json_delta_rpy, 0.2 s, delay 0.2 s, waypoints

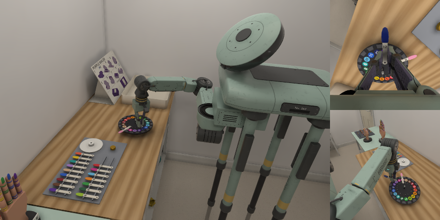R 586 -206 97, 3 -4 -100, 84 55 1, 11. Base. Camera 358 928 853, 7 -86 -50, -99 -12 7

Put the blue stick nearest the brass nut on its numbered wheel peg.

{"arm": {"position": {"x": -11.3, "y": -31.6, "z": -20.0}, "rotation": {"roll": 0.3, "pitch": 0.4, "yaw": 13.5}, "grip": 0.08}, "base": {"forward": -0.1, "left": -0.2, "turn_left": 0.0}}
